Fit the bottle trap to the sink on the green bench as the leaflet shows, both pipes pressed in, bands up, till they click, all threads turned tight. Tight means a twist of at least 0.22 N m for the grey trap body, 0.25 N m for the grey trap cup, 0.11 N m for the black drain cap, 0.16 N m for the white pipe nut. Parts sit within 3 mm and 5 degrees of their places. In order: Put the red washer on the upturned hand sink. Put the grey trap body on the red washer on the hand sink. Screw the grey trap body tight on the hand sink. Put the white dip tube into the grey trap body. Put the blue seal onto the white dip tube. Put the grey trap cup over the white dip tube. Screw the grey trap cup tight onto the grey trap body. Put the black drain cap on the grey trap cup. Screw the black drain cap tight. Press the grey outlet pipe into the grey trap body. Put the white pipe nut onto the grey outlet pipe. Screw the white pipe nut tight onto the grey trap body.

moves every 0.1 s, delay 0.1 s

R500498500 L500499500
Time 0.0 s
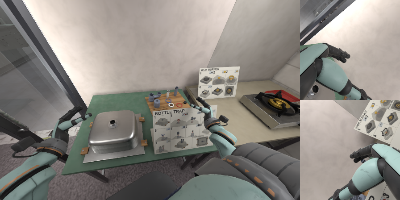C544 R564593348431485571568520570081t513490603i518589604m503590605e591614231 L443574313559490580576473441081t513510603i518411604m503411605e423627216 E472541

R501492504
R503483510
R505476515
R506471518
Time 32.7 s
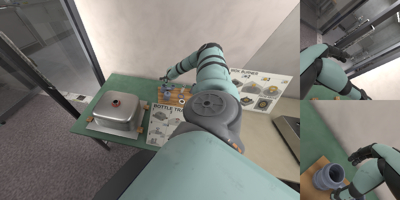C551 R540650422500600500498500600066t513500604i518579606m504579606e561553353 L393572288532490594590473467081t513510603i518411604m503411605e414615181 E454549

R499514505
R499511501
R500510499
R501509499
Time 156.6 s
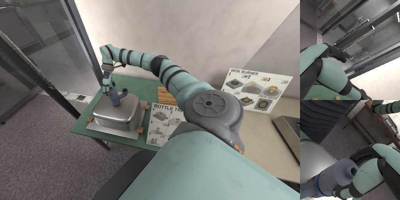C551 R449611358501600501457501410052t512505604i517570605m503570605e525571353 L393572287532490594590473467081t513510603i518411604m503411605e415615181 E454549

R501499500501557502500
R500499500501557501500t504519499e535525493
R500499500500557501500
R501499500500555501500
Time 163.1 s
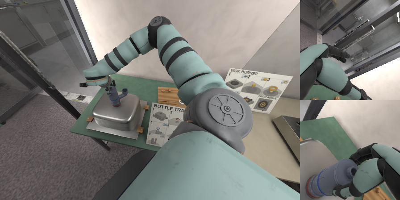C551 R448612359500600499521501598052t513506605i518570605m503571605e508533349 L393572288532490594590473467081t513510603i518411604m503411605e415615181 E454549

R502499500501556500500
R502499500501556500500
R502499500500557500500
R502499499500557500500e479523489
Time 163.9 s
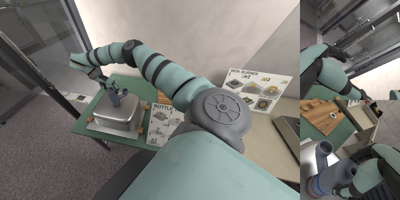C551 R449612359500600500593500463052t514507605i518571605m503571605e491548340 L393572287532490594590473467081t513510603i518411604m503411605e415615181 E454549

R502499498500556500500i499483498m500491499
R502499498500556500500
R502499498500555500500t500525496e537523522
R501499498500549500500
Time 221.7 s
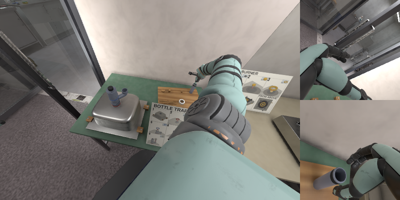C551 R607647421499600499557501582050t513508604i518570605m503571605e580561344 L393572288532490594590473467081t513510603i518411604m503411605e414614181 E454549

R500512499
R500506498
hold
R500499498
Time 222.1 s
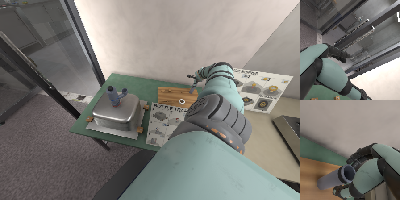C551 R607652422499600500557500582050t513508604i518570605m503571605e579565344 L393571287532490594590473467081t513510603i518411604m503411605e414614181 E454549

hold
Rt500504500i500497500m500497500
R500498499t500510500i500491500m500492500
Rt500513500i500488500m500488500
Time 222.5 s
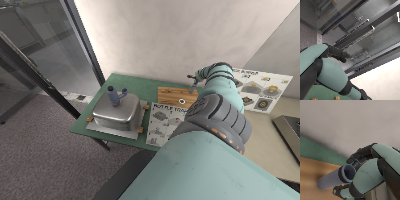C551 R607652421500600500557500582047t513509604i518569605m503569605e579565344 L393571288532490594590473467081t513510603i518411604m503411605e414614181 E454549

Rt500512500i500488500m500488500
Rt500510500i500490500m500489500
Rt500497500i500501500m500495500
Rt500503499i500498499m500500499
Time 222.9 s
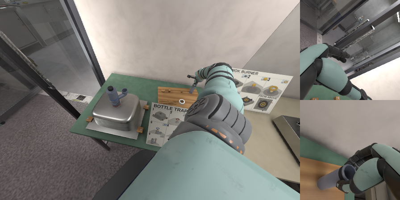C551 R607652422500600500557500582026t513518605i518558606m503557606e579565344 L393571288532490594590473467081t513510603i518411604m503411605e414614181 E454549

Rt501510497i499495498m500500498
Rt501515497i499492498m500498499
Rt501512497m500497499
Rt501512498i500491498m500496499
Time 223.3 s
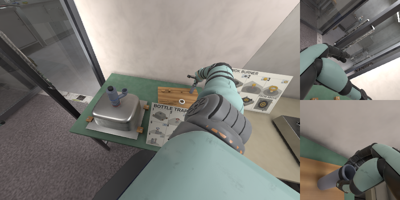C551 R607652422500600500557500582026t513520604i518558605m503558605e579566344 L393571288532490594590473467081t513510603i518411604m503411605e414614181 E454549

hold
hold
R500491499
R500484499
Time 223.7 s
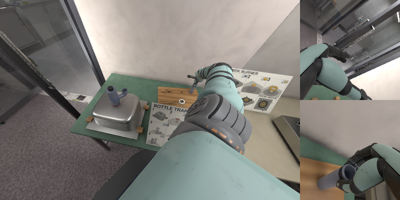C551 R607652422500600500557500582025t513520604i518558605m503557605e579564344 L393571288532490594590473467081t513510603i518411604m503411605e414614181 E454549

R499480498
R499478498
R500477498
R500478498
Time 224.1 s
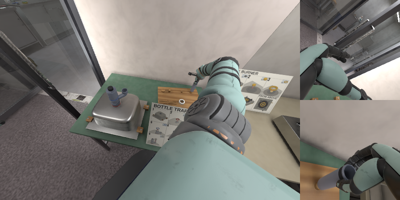C551 R607644422500600500557500582025t513520604i518558605m503557605e581556343 L393571288532490594590473467081t513510603i518411604m503411605e414614181 E454549

R499486498
R499494498
hold
hold
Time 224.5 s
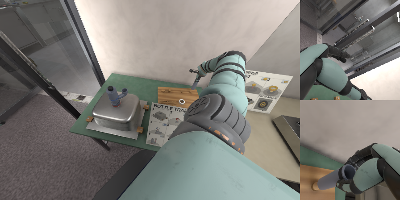C551 R607639422500600500557500582025t513520604i518558605m503557605e582553343 L393571288532490594590473467081t513510603i518411604m503411605e414614181 E454549

R497484499501498500500
R493468500502496499500
R485457501502494499500t500513497i499491498m501496499
R478453502503493499500t500514496i499490497
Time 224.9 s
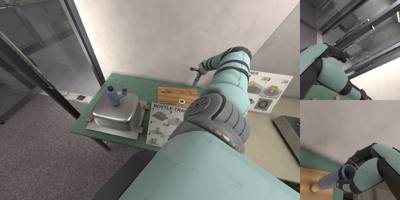C551 R605631422501600502553498585025t513520604i518558605m503557605e584543340 L393571287532490594590473467081t513510603i518411604m503411605e414614181 E454549

R471454502504492499500
R466456503504491498500m500495498
R462459503504491498500
R459462503504491499500
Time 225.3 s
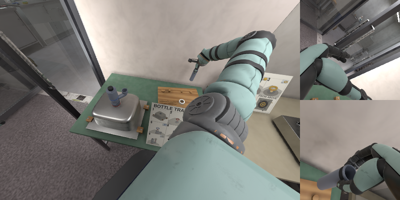C551 R592612424503600508542491590025t512520604i518557605m503557605e587532335 L393571288532490594590473467081t513510603i518411604m503411605e414614181 E454549

R457465501505491500500
R455469500505490500500
R453472498504490499500
R452474497504490499500
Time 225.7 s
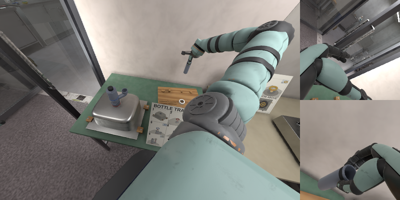C551 R573598426503599515529484594025t512519604i518557605m503557605e588528332 L393571288532490594590473467081t513510603i518411604m503411605e414615181 E454549

R451476495504490500500t502515497i500491498
R450478493503490500500
R450481491503490500500
R449483490503490501500
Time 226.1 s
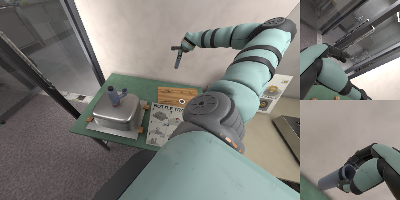C551 R551589424502598521514479597025t512520604i518557605m503557605e587527333 L393571288532490594590473467081t513510603i518411604m503411605e414615181 E454549

R449485487502489501500
R449486485501489501500
R450488482500490501500
R451489480500490500500
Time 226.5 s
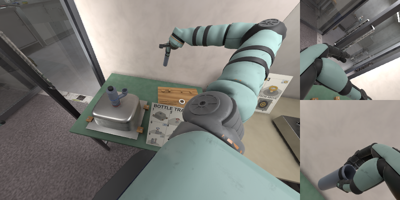C551 R528583419497597524499476597025t512520604i518558605m503557605e584530337 L393571288532490594590473467081t513510603i518411604m503411605e414615181 E454549

R451491479500489500500
R451492477499489500500
R453494474498489500500e484505513
R453495472497488500500
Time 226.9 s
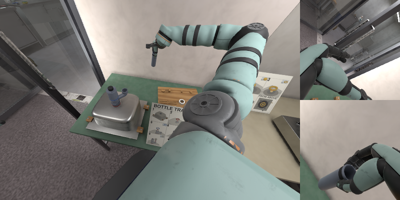C551 R507580409494597522483477596025t512520604i518558605m503557605e578533343 L393572288532490594590473467081t513510603i518411604m503411605e414614181 E454549

R454497470496488499500
R456500468496488499500
R458502466496488498500
R460503465495487498500t503514496
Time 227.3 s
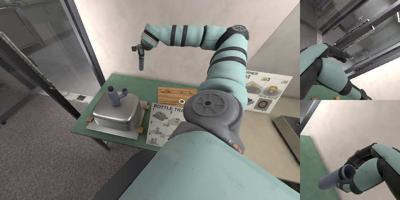C551 R487580396492599515466483592025t512520604i518558605m503557605e569537349 L393572288532490594590473467081t513510603i518411604m503411605e414615181 E454549

R462506464494486497500
R464509463493486496500
R468516464493486496500
R473521468494487496500
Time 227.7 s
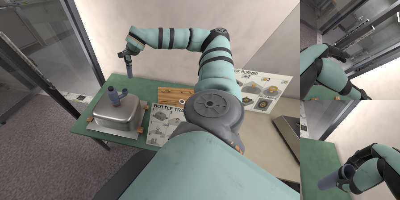C551 R470584380496600505447494584025t514520604i518558605m503557605e558540353 L393572288532490594590473467081t513510603i518411604m503411605e414615181 E454549

R483523478495489497500
R492521488497493498500
R498513494
R500503498499499500500t500514496i499490497m501496499
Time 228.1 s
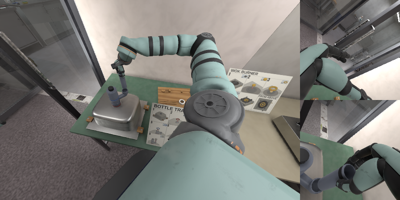C551 R464594372501600499436501577025t514520604i518558605m503557605e554545355 L393572288532490594590473467081t513510603i518411604m503411605e415615181 E454549

hold
hold
R501504499501500501500
R502509499501500502500
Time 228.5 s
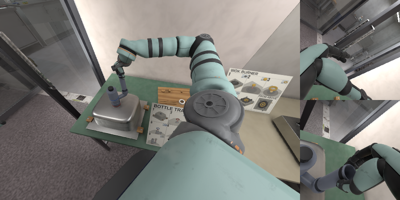C551 R464595372500600498435502576025t513520604i518558605m504557605e554545355 L393572288532490594590473467081t513510603i518411604m503411605e414615181 E454549

R502509499
R501508499500500501500
R501508499
R501508499
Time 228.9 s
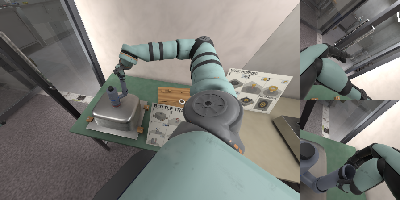C551 R464600372498600499435500576025t513520604i518558605m504557605e554547355 L393572288532490594590473467081t513510603i518411604m503411605e414615181 E454549

R500508499
R500507499
R501503499
hold
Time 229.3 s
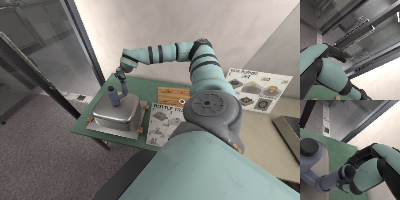C551 R464604372498600498435500576025t513520604i518558605m504557605e554549355 L393572288532490594590473467081t513510603i518411604m503411605e415615181 E454549

hold
hold
R500501499t502522493i499485496m500493498
R500503499t503529490i499481494m500491497
R501505499t503529489i499480493m500490497
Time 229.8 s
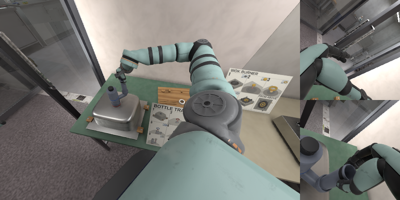C551 R464604372498600499435500576024t513520604i518557605m504557605e554549355 L393572288532490594590473467081t513510603i518411604m503411605e414615181 E454549

R501506499t503529489i498480493
R501508499
R501510499
hold
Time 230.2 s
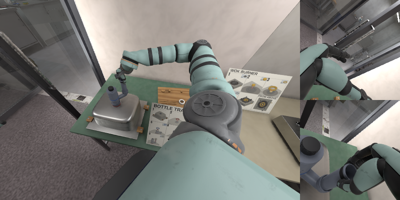C551 R463605372498600499435499576024t512521604i517557605m503557605e554550356 L393572288532490594590473467081t513510603i518411604m503411605e414615182 E454549

R502508499m501489496
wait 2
R502506499t503527491i500481494m501490497
R502504499t503525491i500482494
R502503499m500491497
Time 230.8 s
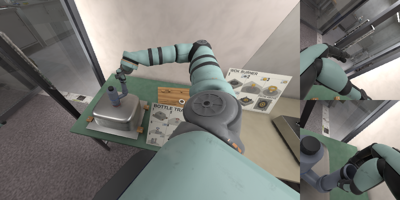C551 R464605372498600499435499576024t512521604i517557605m503557605e554550356 L393572288532490594590473467081t513510603i518411604m503411605e414615182 E454549

R502501499t503524492i500483495
R501499499t503523492
R501498499t502523493i499484495
R501497499
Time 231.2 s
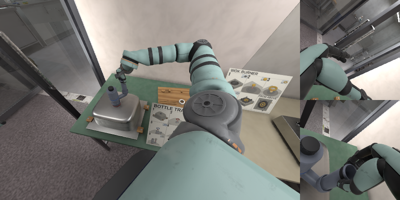C551 R464604372498600499435500576024t513521604i519557605m503557605e554549355 L393572288532490594590473467081t513510603i518411604m503411605e414615181 E454549

R501495498
Rt502523493
Rt502522493m501492497
hold
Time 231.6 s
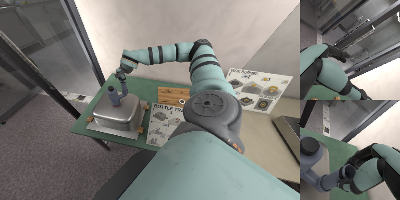C551 R464604371498600498435500576024t513520604i518557605m503557605e555549355 L393572287532490594590473467081t513510603i518411604m503411605e415615181 E454549

hold
Rt501512497i499492498m500496499
Rt500499500i500499500m499500500
Ri500501500m500501500
Rt500498500i500501500m500501500
R501497499t500498500i500501500m500502500
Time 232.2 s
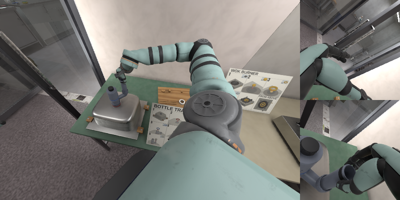C551 R464604371498600499435500576029t512519604i518560606m502559606e555549355 L393572287532490594590473467081t513510603i518411604m503411605e415615181 E454549

Rt500497500i500502500m500502500
Rt500492500i500508499m501508499
Rt500488500i500514499m501512499
Rt500487500i500513500m501513500
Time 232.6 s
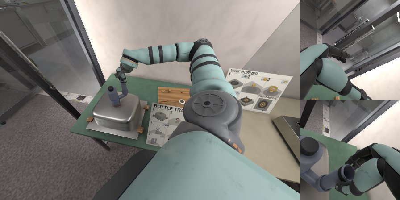C551 R464603372498600499435500576044t512511605i518568605m503567605e554549355 L393572288532490594590473467081t513510603i518411604m503411605e414615181 E454549

hold
Rt500496500
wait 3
R501498499 L501498499
R501493499e499493500 L501493498e504498504
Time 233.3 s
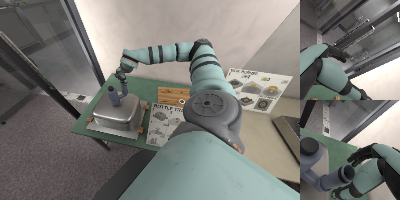C551 R464603372498600499435500576060t512503605i518576606m503575605e554549355 L393572288532490594590473467081t513510603i518411604m503411605e414615181 E454549

R501484499e499484499 L501484498e507492506
R501477498e499478498 L501477498e507484506
R501473498e499476498 L501473499e505480506
R500473499e499476498 L501474499e504479506
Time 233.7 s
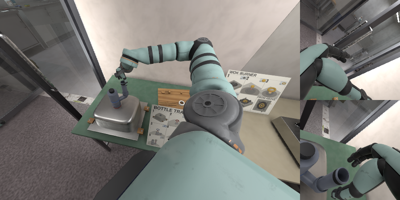C550 R463602373498600499435500576060t512503605i518576606m503575605e553546355 L392570289532490594590473467081t513510603i518411604m503411605e415615185 E454549

R500478499e498478498 L500478499e505481504
R500481499e499480499 L500481500e506482503
R500486499e498482499 L500485500e508483500
R500493499e498489500 L500493499e508490499
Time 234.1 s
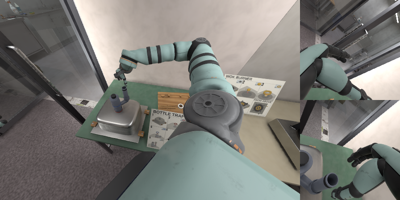C550 R461602375498600499435500576060t512503605i518576606m503575605e551546357 L390571291532490594590473467081t513510603i518411604m503411605e416616188 E454549

hold
R501500499
hold
hold
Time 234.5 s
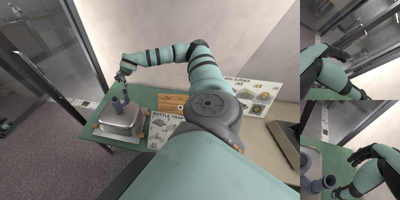C549 R460605375498600498435500576060t512503605i518576606m503575605e550548357 L389573291532490594590473467081t513510603i518411604m503411605e417618188 E454549

hold
R502500500499502500500
R505508503496508501500
R511520507493516501500
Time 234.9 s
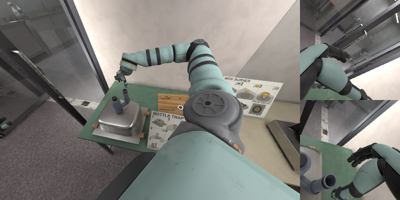C549 R461605376498600497437501578060t512503605i518576606m503575605e550549357 L389573291532490594590473467081t513510603i518411604m503411605e417618188 E454549

R518533511489525501500e500510500
R525544514486534501500e500512500
R534552517486543501500e499515500
R544561518487550501500e502519499
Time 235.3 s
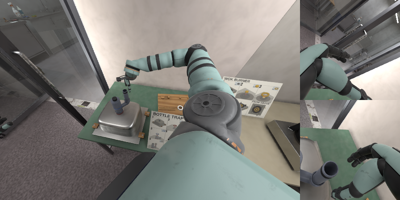C549 R470623381491598481476517596060t512503605i518576606m503575605e550555357 L389573291532490594590473467081t513510603i518411604m503411605e417619188 E454549

R554564517491555500500e503522498
R566566515495559498500e503524497
R576565512500562496500e503525496
R584560508505562494500e504526495
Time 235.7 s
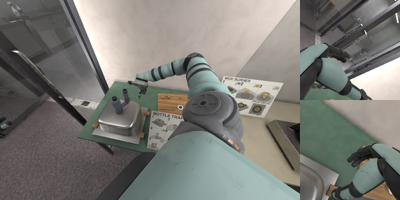C549 R495652388475595483556528578060t512503605i518576606m503575605e553565355 L389573291532490594590473467081t513510603i518411604m503411605e417618188 E454549

R589553504511559491500e505526493
R591543499516555490500e506525493
R588533495519549489500e507522492
R580524492520542488500e505520492
